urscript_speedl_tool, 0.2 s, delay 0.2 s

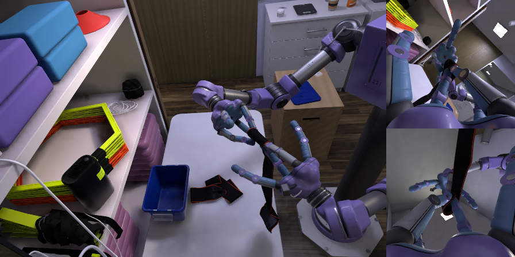R 101 635 579, 54 14 -83, 73 -57 38, 0, tips 0 -9 182, 146 0 158, 0 10 184, -146 0 157. L 131 607 515, -54 -18 83, -4 -97 -23, 0, tips 0 9 183, 115 0 177, 0 -8 183, -116 0 177. Camera 1140, -10 69 71, 99 15 0

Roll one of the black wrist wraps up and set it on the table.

speedl(in_tool([0.000, 0.000, 0.000, 0.00, 0.00, 0.00]), a=5) # right
rq_move(255) # right
set_thumb([0.000, 0.022, -0.017]) # right
set_index([-0.028, 0.000, 0.023]) # right
set_middle([0.000, -0.034, -0.021]) # right
set_ring([0.028, 0.000, 0.020]) # right
speedl(in_tool([0.000, 0.000, 0.000, 0.00, 0.00, 0.00]), a=5) # left
rq_move(255) # left
set_thumb([0.000, 0.000, 0.000]) # left
set_index([0.000, 0.000, 0.000]) # left
set_middle([0.000, 0.000, 0.000]) # left
set_ring([0.000, 0.000, 0.000]) # left
